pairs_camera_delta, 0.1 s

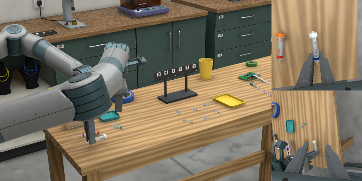R -65 43 1595, -2 59 80, 19 79 -58, 44. L -172 189 1741, 7 93 36, 53 27 -81, 14. Camera 857, -4 -93 -38

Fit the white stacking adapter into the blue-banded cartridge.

R: position x=+0 y=+0 z=+0 rotation rx=-0.1 ry=+0.1 rz=-0.1 | L: position x=+0 y=+16 z=+4 rotation rx=+2.2 ry=-1.8 rz=+0.0 grip=-14
